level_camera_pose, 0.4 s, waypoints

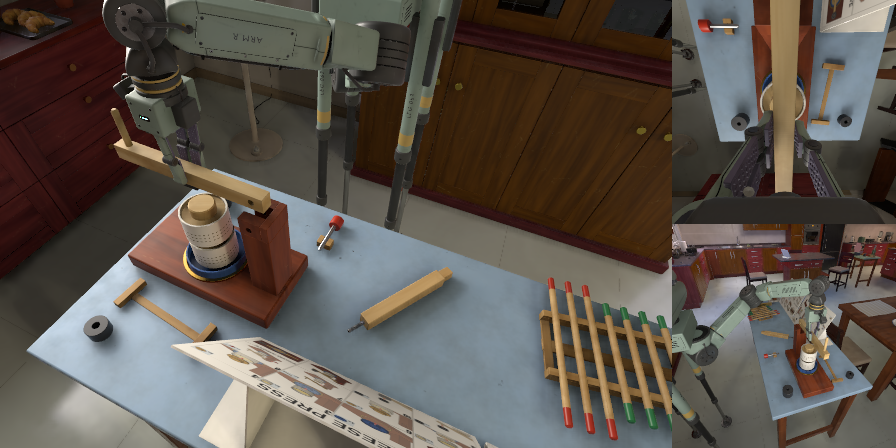R -238 439 511, -1 100 0, -43 0 -90, 23. Base. Camera 1518, 2 75 67, 100 -3 0
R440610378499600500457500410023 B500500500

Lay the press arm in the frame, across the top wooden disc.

R441612378499600500457500410013
